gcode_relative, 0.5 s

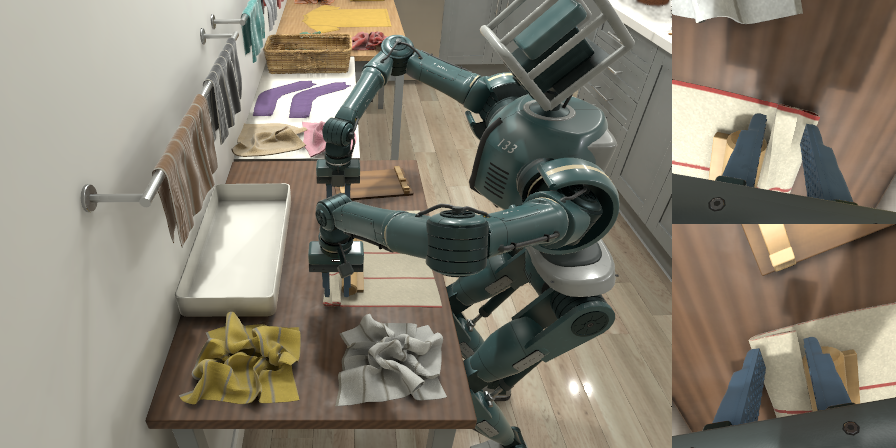R 467 -147 40, 1 0 -100, -100 0 -1, 34. L 471 188 41, 0 1 -100, 100 -1 0, 30. Base. Camera 457 972 819, 1 -80 -61, -100 0 -2

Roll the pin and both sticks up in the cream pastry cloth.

T1 G91 G1 X0.3 Y0.0 Z-17.9
T2 G91 G1 X1.1 Y0.7 Z-15.8
